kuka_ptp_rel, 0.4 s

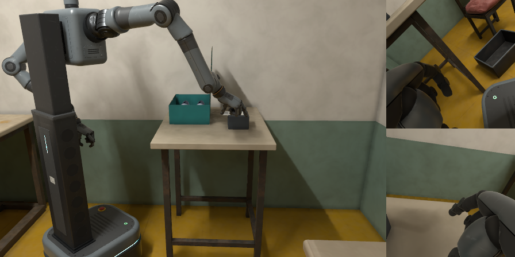R joints 67 95 -134 84 -19 -15 -157, 463 -632 922, 39 19 -90, 29 -96 -7, 71, tips 17 -13 122, 29 105 123, 6 44 75, -13 40 67. L joints -41 36 -45 105 36 -17 -55, 100 117 687, 2 -4 -100, -41 91 -4, 29, tips 17 -15 108, 27 -78 109, 6 -44 75, -13 -40 67. Torso joints 791. Base. Camera -757 -1401 1318, 73 61 -31, 64 -77 -1

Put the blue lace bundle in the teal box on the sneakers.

R: PTP_REL {A1 0.13, A2 -0.14, A3 -0.15, A4 -0.06, A5 0.24, A6 -0.01, A7 -0.14}
R: GRIP(71.0)
L: PTP_REL {A1 0.10, A2 0.02, A3 0.00, A4 -0.01, A5 0.09, A6 -0.07, A7 0.03}
L: GRIP(29.6)
SET_base({forward 107.0, left 0.0, turn_left 0.00})
